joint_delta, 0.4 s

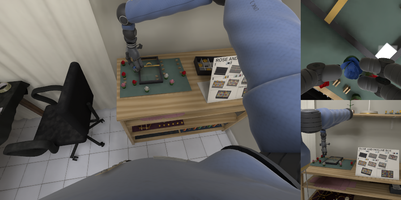R joints 100 12 -115 86 -68 12 -53, 821 36 99, 0 0 -100, -80 -60 0, 24, tips 0 -25 159, 15 21 160, -15 21 160. Torso joints 706. Base. Head -6 57. Camera 128 -8 718, 54 -6 -84, -10 -99 0

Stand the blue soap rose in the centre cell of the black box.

R515583478539506496456485t500503498i500497499m500497499 B500500500 E501500
